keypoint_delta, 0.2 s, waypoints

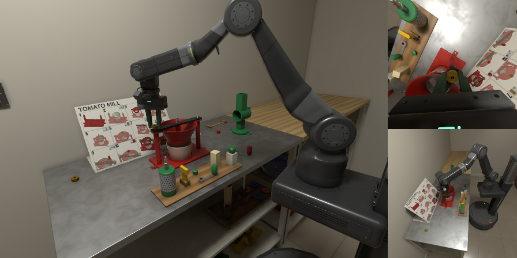R -173 283 793, 0 100 0, -97 0 26, 28. Base. Camera 475, -2 36 93, 100 4 0

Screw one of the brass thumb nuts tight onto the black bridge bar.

R500500501468500498531500500 B500499500
